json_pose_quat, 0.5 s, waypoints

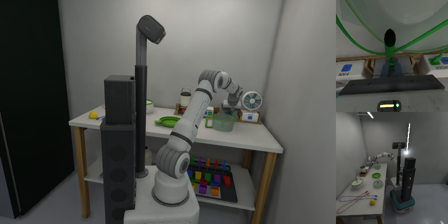R 540 540 54, 15 48 -86, -95 30 0, 11. Base. Camera -70 -689 452, 13 95 -30, 99 -12 6
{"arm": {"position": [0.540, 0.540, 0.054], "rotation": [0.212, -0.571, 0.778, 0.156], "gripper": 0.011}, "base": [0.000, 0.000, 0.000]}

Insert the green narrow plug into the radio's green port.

{"arm": {"position": [0.543, 0.551, 0.053], "rotation": [0.220, -0.569, 0.776, 0.161], "gripper": 0.002}}
